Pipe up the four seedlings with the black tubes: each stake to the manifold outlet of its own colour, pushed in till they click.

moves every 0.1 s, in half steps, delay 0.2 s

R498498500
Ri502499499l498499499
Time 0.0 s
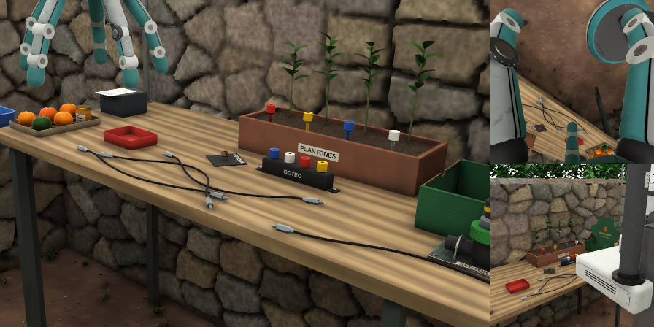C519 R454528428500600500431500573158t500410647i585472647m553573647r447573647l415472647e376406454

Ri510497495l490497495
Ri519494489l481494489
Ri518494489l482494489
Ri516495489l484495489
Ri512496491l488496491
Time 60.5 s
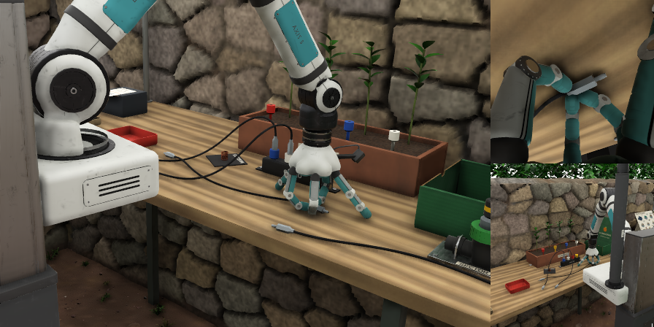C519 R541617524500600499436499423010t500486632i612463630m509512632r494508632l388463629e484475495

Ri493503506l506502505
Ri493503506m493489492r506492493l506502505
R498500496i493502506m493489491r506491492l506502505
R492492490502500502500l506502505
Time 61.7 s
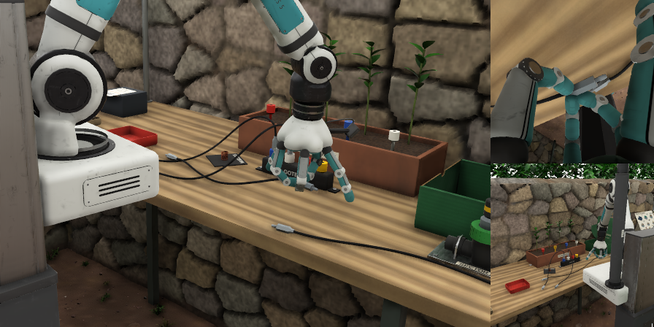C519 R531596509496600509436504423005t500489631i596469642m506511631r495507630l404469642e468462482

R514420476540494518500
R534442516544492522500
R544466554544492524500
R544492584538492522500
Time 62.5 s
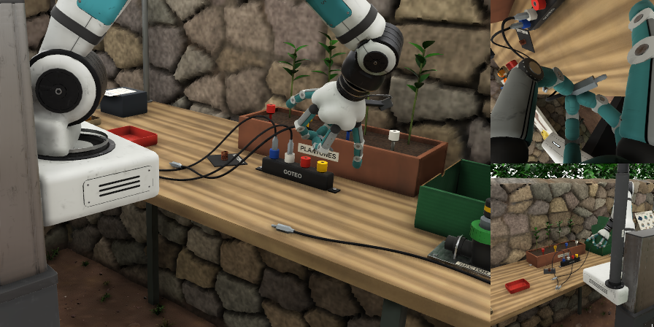C519 R540576522468577555438528426005t500489631i593470644m506511631r495507630l410471644e477466474

R506530612518496514500
R498534612516496514500
R490536610514496512500
R478534596510498510500
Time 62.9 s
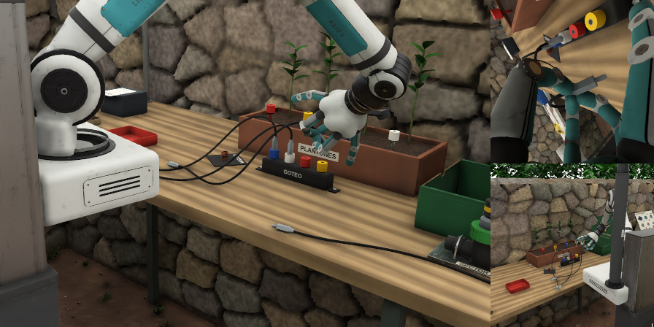C519 R543582546457564564439531428005t500489631i593470644m506511631r495507630l410471644e491477484

R470530578506498506500
R470522554504500504500
R476514530502500502500
R486506510
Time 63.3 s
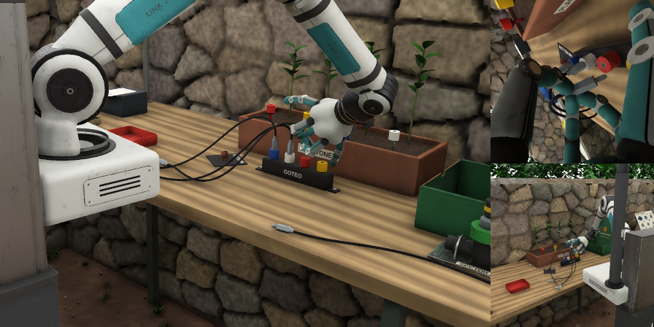C519 R538589566451557566438532428005t500489631i592470644m506511631r495507630l410471644e496486494

hold
hold
hold
hold
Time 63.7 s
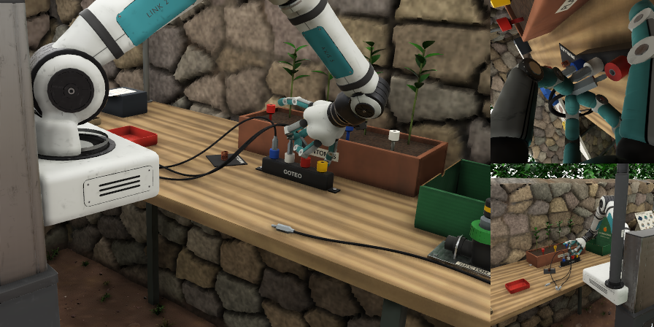C519 R536590569451556567438532428005t500489631i592470644m506511631r495507630l410471644e496487496

R498506498502500502500t500511491i499500500m494490492r506492493l501500501
R496514498504500504500t500510492m495491493r505493494
R494514500502500504500t500509493i499500500m495492494r504494495
R492510500t500509494i498501501m496493495
R490508500t500508494r503495495
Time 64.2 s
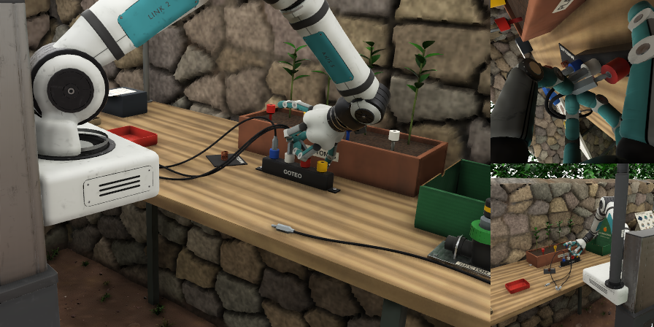C519 R535592569450554568437531429005t500489631i591470644m507511631r495507631l411471645e497489496

R492506498i498501501
R498504496t500508494m496493495r503495496
R504504496m496493496
R506502496t500507495
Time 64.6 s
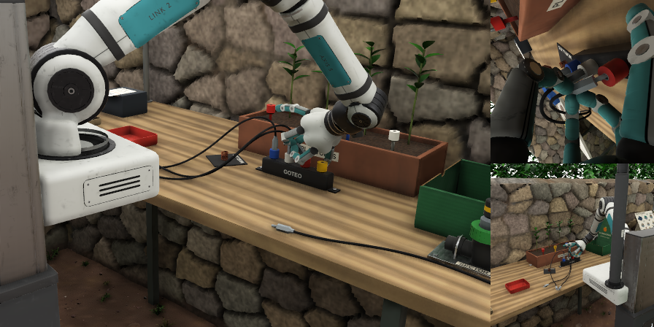C519 R534594569450554568437531429006t500489632i590471645m507511631r495507631l411471645e498489497

R506500496
R510498494t500508494
R514494490
R516494488500500496500
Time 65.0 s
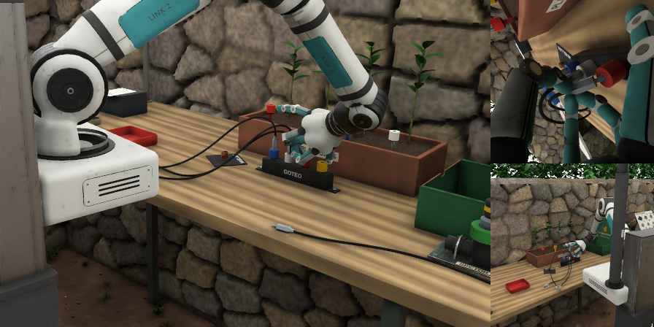C519 R535594569450554567438531428006t500489632i589471645m506511632r494506631l411471645e498490497

R518494488498500494500
R518496488496502492500
R518500488496502490500
R516502490496500488500
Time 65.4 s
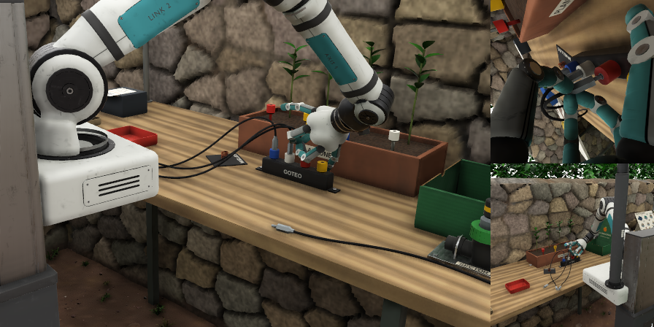C519 R537593567451555567438532428006t500488633i589471645m504512633r493506631l411471645e498490496

R516504492496500490500
R510506494498500494500
R504510496500500496500
hold
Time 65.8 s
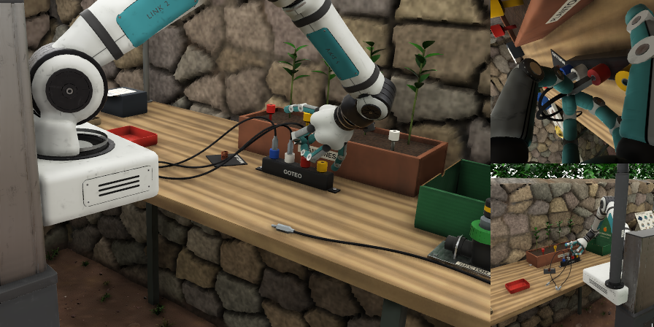C519 R541593566455561566440535428008t500488633i589471645m501513633r491506631l411471645e497488495

hold
hold
hold
R504504498t500511491i502499499m500488492r510494493l498499499
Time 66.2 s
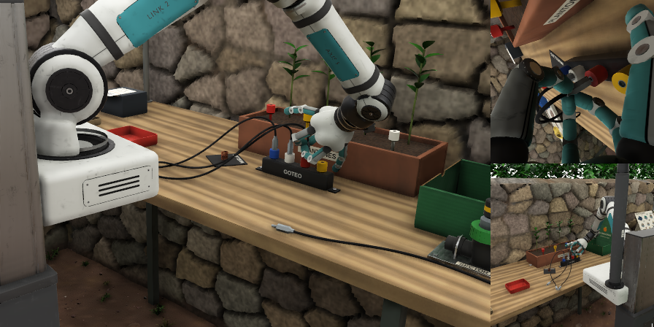C519 R541594566456561566441535427008t500488633i589471645m501513633r490506632l411471645e498489495

Rt500519483i504499498m495482485r514488486l495499498
Rt500526472i503499498m491476475r519482476l496499498
Ri501500500l499500499
Ri498500501m493476476r520482475l502500500
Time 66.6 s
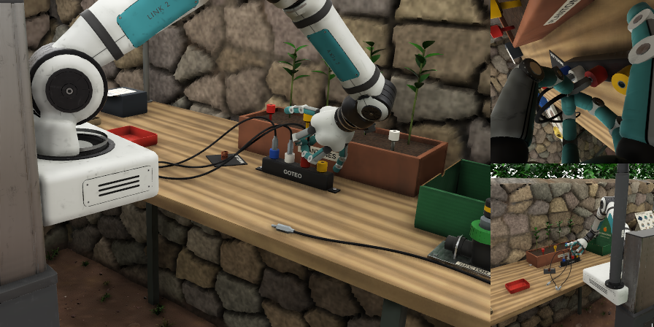C519 R541594566455561566441535427008t500489632i591470644m500513632r490506632l408470644e498489495

Rr521482475l502501501
Rt500524473i498501501l502500501
hold
R502504500
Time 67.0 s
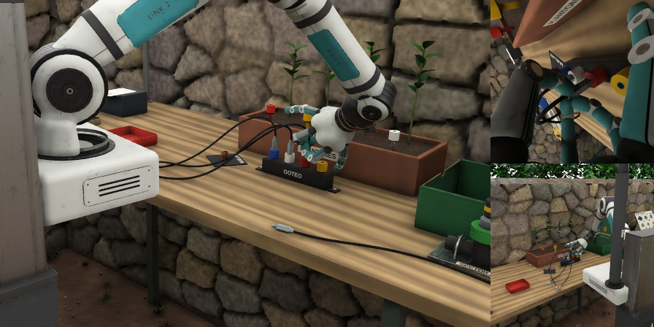C519 R541594566456561566441536427006t500491631i590470645m497512630r489503631l409471644e498489495

R502506500
R502510500
R502516500
R500522500
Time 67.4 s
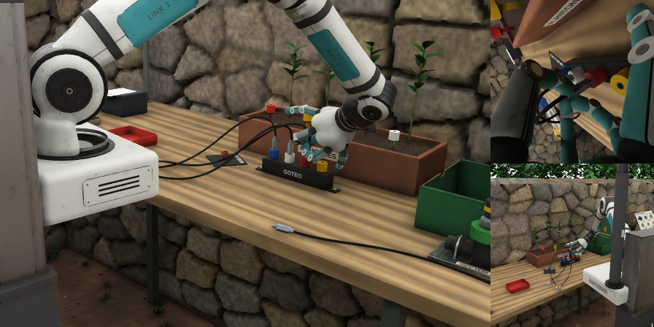C519 R542594566456561566441536427006t500491632i590471645m496511630r488503631l410470645e498489495

R498528500
R498534500
R496538500t500525472i499500500m497478480r523486478
R496542500
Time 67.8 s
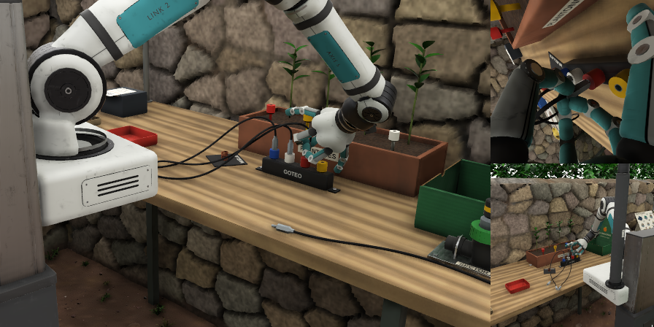C519 R542594566456561566441537428007t500490632i590471645m495510628r487501629l410470645e498490496

hold
hold
R496540502
R498540504
R496540504
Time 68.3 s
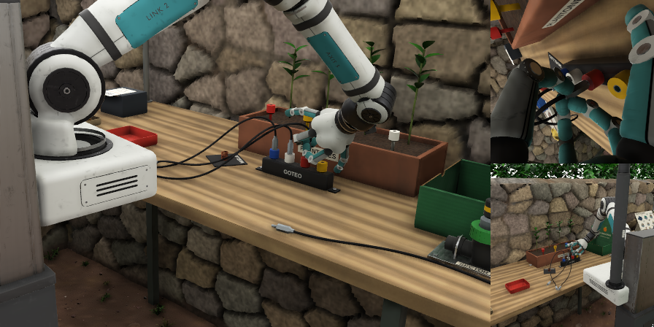C519 R542595566457561567442538428008t500490631i589471645m494510628r486500628l410470645e499490496

hold
R496540500
R498540498t500526473m499479482r524488480
hold
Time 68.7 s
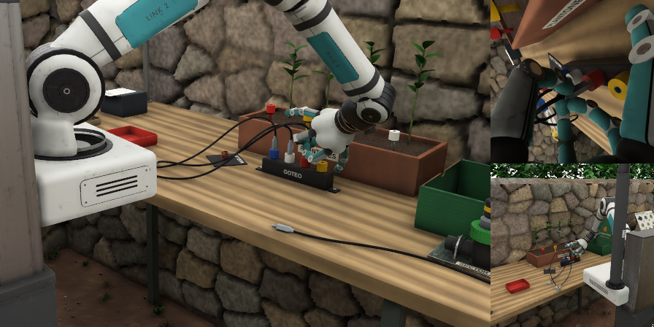C519 R542595566457561567442538428009t500490631i589471645m493510627r485499628l410470645e499490496

R500540500
R500540502
R498540504
R498540502
hold
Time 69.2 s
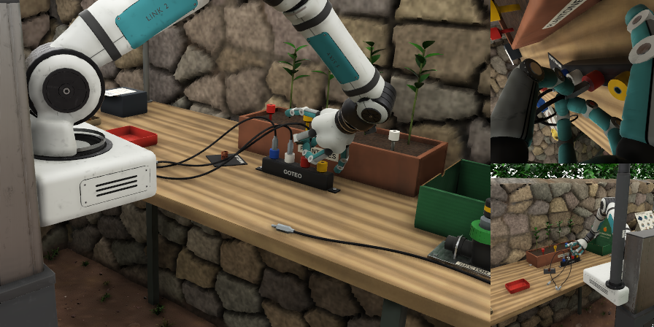C519 R542595566457561567442538428009t500490631i589471645m493510627r485499628l410470645e499491496

R498540498
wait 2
R496540498
R494540498
hold
R492540498
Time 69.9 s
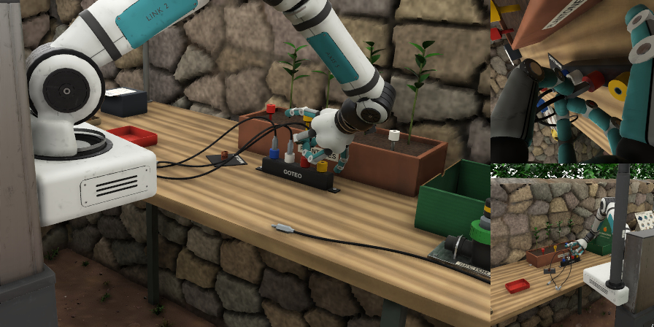C519 R542595566457561567442538428009t500490631i589471645m493510627r485499628l410470645e499490496

R492540496
R494540494
R496540496
R498540498
R498540500
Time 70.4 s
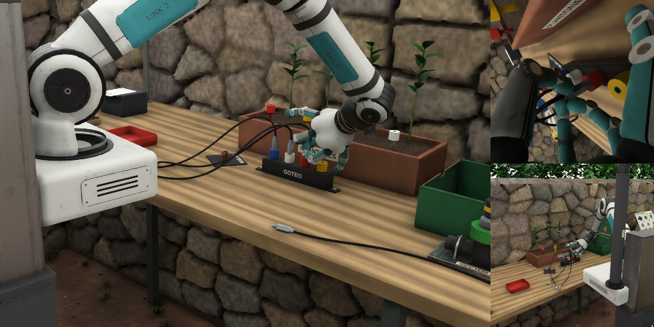C519 R542595566457561567442538428009t500490631i589471645m493509627r485499628l410470645e499490496

R496540502
R494540500
hold
hold
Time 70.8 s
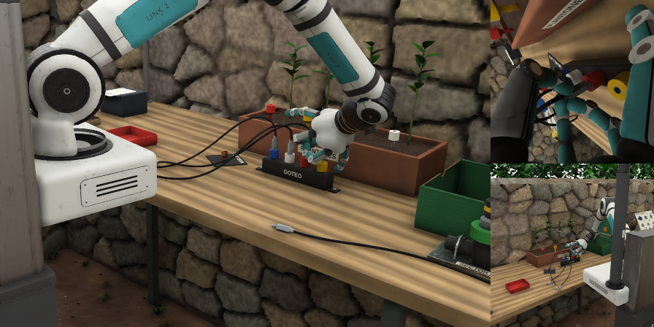C519 R542595566457561567442538428009t500490631i589471645m493510627r485499628l410470645e499490496

R494538498
hold
R492540498
R490540498
R490540496
R492540494
R496540496
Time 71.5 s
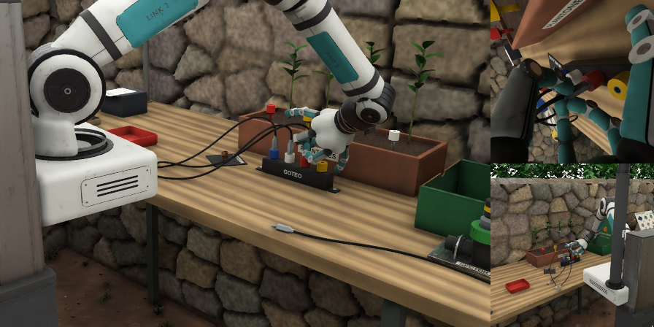C519 R542595566457561567442538428009t500490631i589471645m493509627r485499628l410470645e498490496

hold
R496538500
R494538502
hold
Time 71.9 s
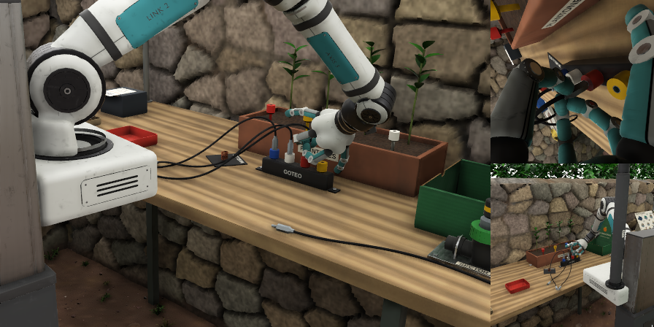C519 R542595566457561567442538428009t500490631i589471645m493509627r485499628l410470645e499490496

R494538498
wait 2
R494532498t500524476i502499499m497483484r521487482l498500499
R494526498498500504500t500513488i511496494m502491493r515495491l489497494
R496518500498500502500t500499498i516495491m510502502r506506501l483495490
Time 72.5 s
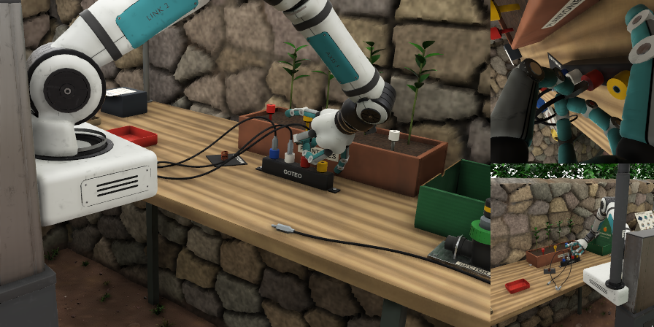C519 R542595566457561567442538428009t500490631i589471645m493509627r485499628l410470645e499490496

R498508500500500502500t500493501i518494489m514507505r502512504
R496498500500500502500t500493502i514496489m514507506r501514505l488496491
R496490500t500493503m513505505r500512503l491497492
R494486500498500502500t500497502m511502503r503509502
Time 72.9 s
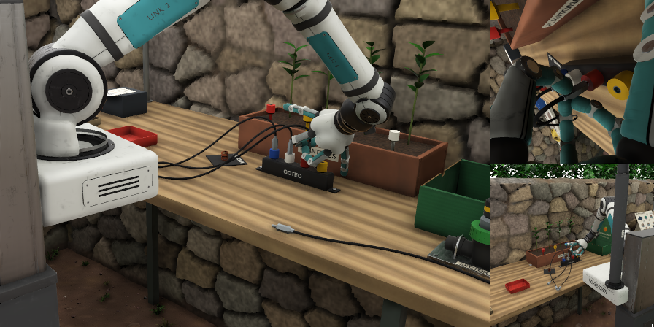C519 R541595566457561567442538428014t500485631i606465635m499515630r487506631l395466636e498489495

R490488500t500500501i505498496m509500502r503503500
R494494500498500502500t500501500m509498501r502500500
Ri504498496m507496499
R498500498t500501499i502499498m505495499
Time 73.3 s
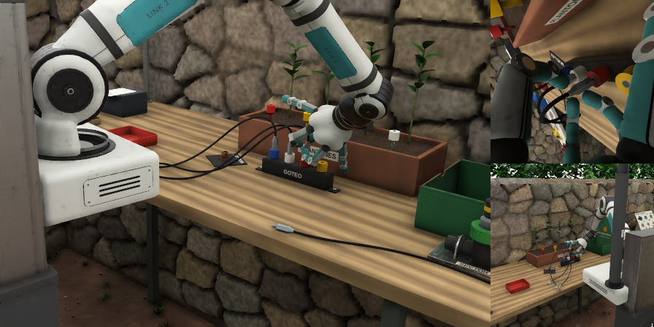C519 R540593566456561566441536428024t500481633i610465632m512518634r489516633l388463629e497488495

Rm502495499
Rm500495499
Rt500502500m498500499r501498500
R498500502t500505500m497501499r503495500
R496500504m496501499
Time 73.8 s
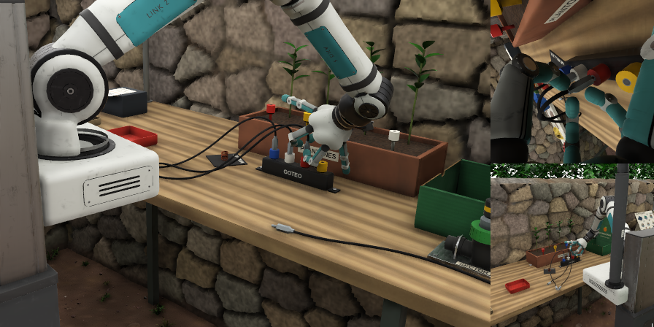C519 R540593566456561565441535427023t500482633i613463629m516516634r489515633l387463629e497487495

Rt500505500r503495499
R496502502t500499500r504495499
R496502502
Rr503496500
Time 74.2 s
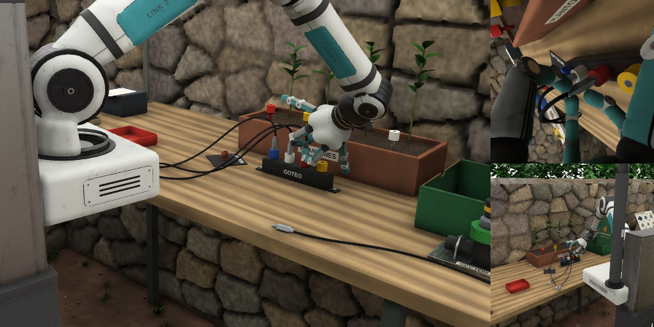C519 R540593567456561565441535427017t500486633i613463629m513518633r492511633l387463629e496487496

Rt500503499m499498499r501500499
Rt500507497i498501502m497495497r502498497l504501504
Rt500509494i494502505m496493495r503496494l506502505
Rt500509494m495492495r504495495l506502505
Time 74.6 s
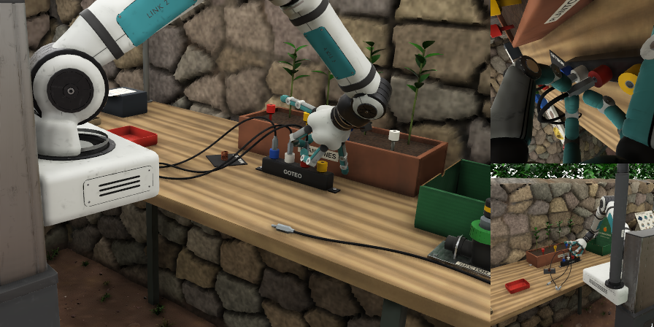C519 R539594567456561565441535427015t500485633i613463629m512518633r495507633l387463629e496488496

Ri494502505l506502505
Ri494502505l506502505
Ri494502505r503496497l506502505
Ri494502504l506502504
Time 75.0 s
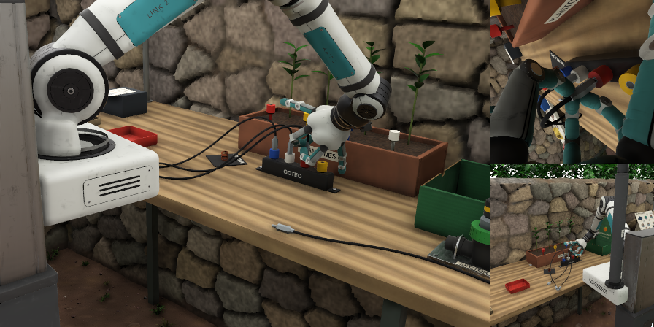C519 R539594567456561565441535427007t500491630i607465634m509516631r496506630l393465634e496488496

R498498500t500509493i494502504m496491494r506493494l506502504
R494498502t500517485m491484487r510487486l504501502
R490498502t500522476i495502503m488479479r513482478l505502503
Rt500519480i495502503m490483485r511484482l505502503
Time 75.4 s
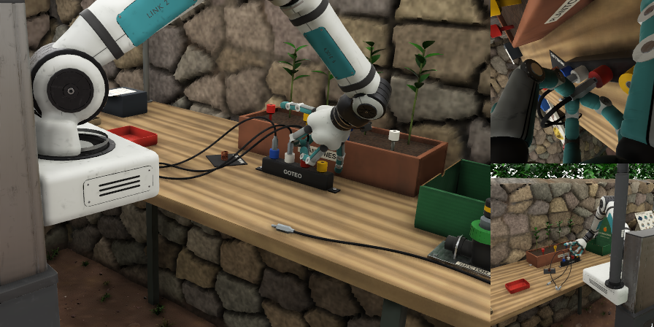C519 R539594567456561565441535427007t500491630i601467639m509516631r496506630l400467639e496488496

Rt500517483i494502503m492486487r511485484l506502503
Rt500496504i499500501m503502504r498503504l501500500
Rt500499504i518494486m501500504r500500505l481494486
Rt500501503m500498503r501499505
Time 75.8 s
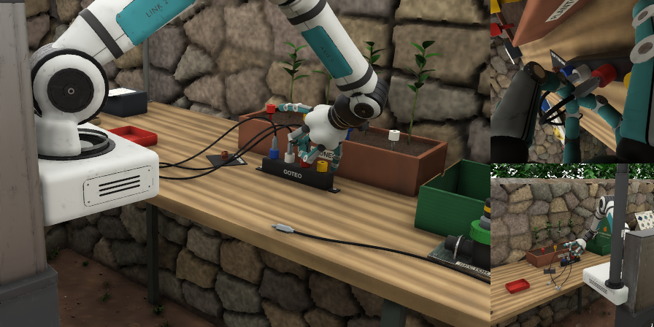C519 R538593568456561565441535427000t500495629i594469643m506510629r497504629l406470643e496487496

Rt500504501m499496501
Rt500504499m498495500l499500499
Ri503499498l519506513
Rm498496498r502498499
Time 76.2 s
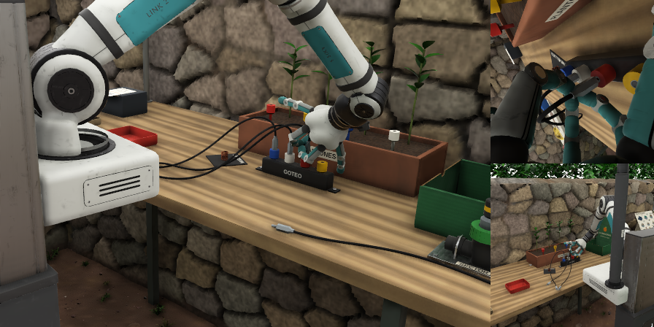C519 R538594568456561566441535427002t500493634i610464631m507511634r496505635l389464631e496487496

Rl525508514
Rl527508511
Rl527509509
Rl528509506
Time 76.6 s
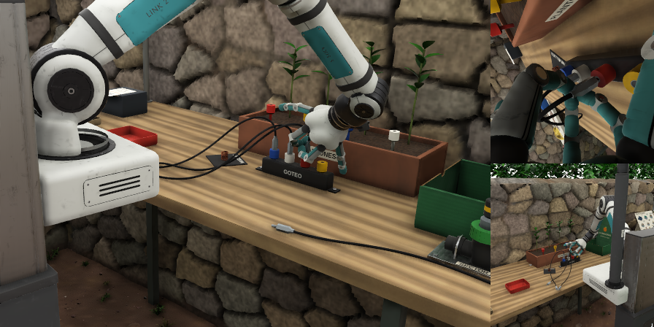C519 R538594568456561566441535427001t500493635i614463628m507510635r496505636l407470643e496487496

Rl528509503
Rl528509501
Rl526508499
Rl523508498
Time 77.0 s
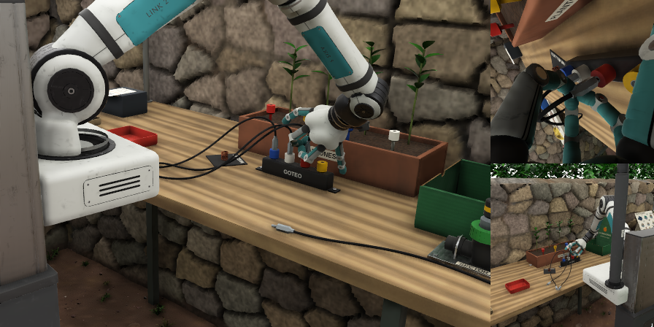C519 R538594568456561566441535427001t500493635i613463629m507510635r496504636l440481653e496487496

Rl522507496
Rl521507496
Rl521507495
Rl521507494
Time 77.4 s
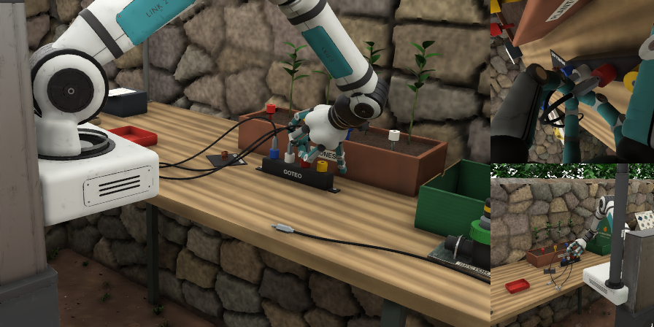C519 R538593568456561566441535427001t500493635i613463629m507510635r496504636l464489652e496487496

Rl521507493
Rl507502495
Rl522507492
Rl521507493
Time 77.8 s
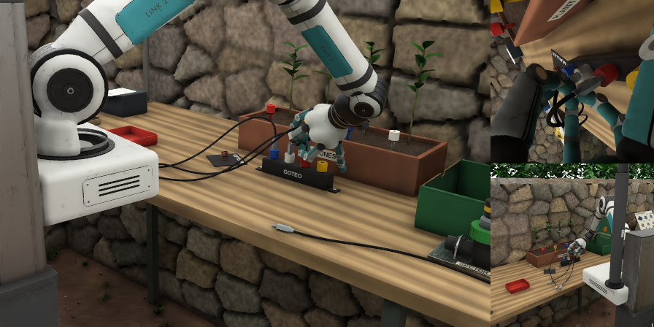C519 R538593568456561566441535427001t500493635i613463629m507510635r496505636l472491652e496487496

Rl519506494
Rl521507492
Rl522507492
hold
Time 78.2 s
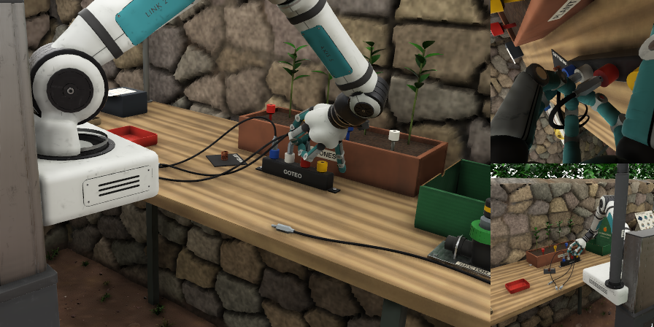C519 R538593568456561566441535428001t500493635i613463629m507510635r496504636l474492651e496487496

Rl522507491
Rl523508490
hold
hold
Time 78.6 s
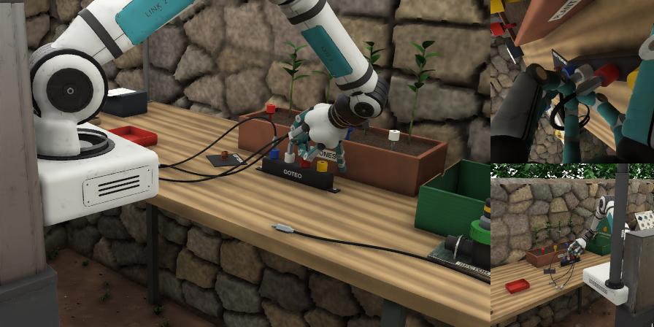C519 R538593568456561566441535428001t500493635i613463629m507510635r496504636l476492652e496487496

Rl522507490
hold
hold
hold
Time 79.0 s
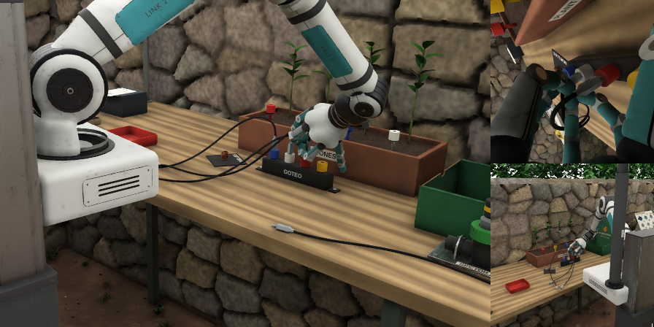C519 R538593568456561566441535428001t500493635i613463629m507510635r496505636l478493651e496487496

hold
hold
hold
R504508496
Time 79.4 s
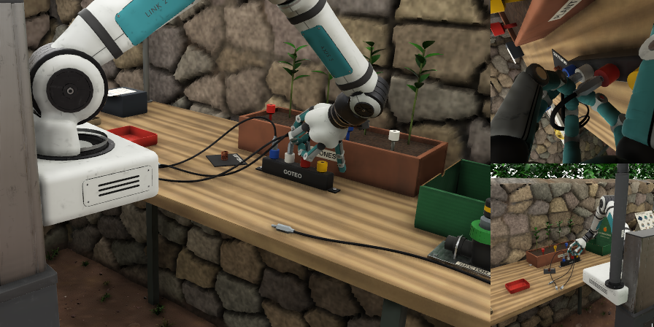C519 R538593568456561566441535428001t500493635i613463629m507510635r496505636l478493651e496487496

R508508496
R510510494
R510512494
R508516494
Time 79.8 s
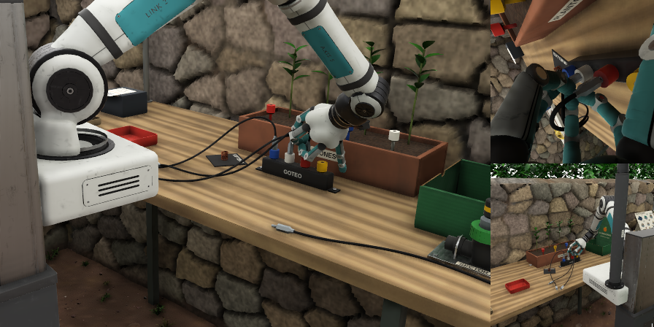C519 R538593568456561566441535428001t500493635i613463629m507510635r496505636l478493651e496487496

R506520494
R506524496
R504528496l526507487
R504530498
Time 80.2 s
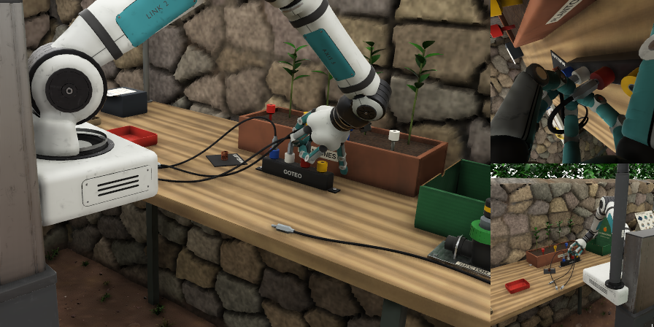C519 R539594568455560566441535428001t500493635i613463629m505511634r495504637l476493652e497489496

R502532500
hold
R502528502l531510486
hold
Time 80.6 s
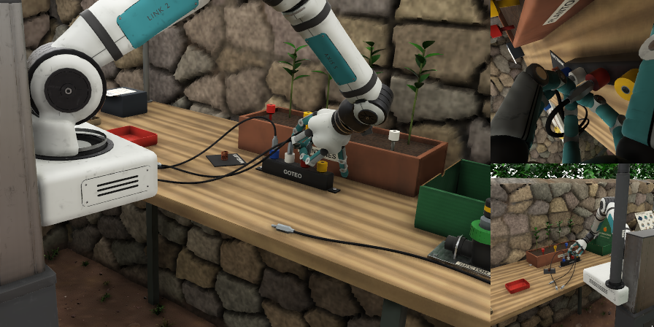C519 R540595567455559567440536428001t500493635i613463629m504511634r495504637l472491653e499490496

hold
hold
hold
hold
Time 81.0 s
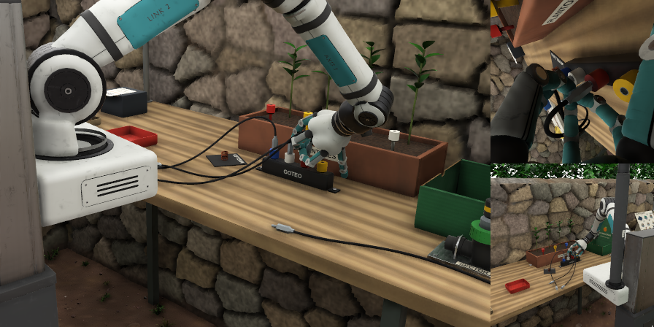C519 R540596567455559567440536428002t500493635i613463629m504511634r495504637l470489653e499491496

hold
hold
hold
R502528496
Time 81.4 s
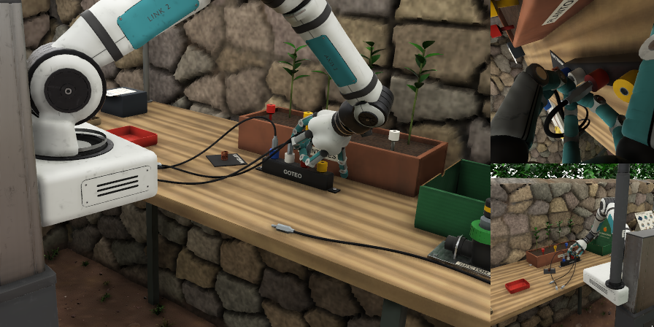C519 R540596567455559567440536428002t500493635i613463629m504511634r495504637l470489653e499491496

R504530492
R504530494
hold
hold
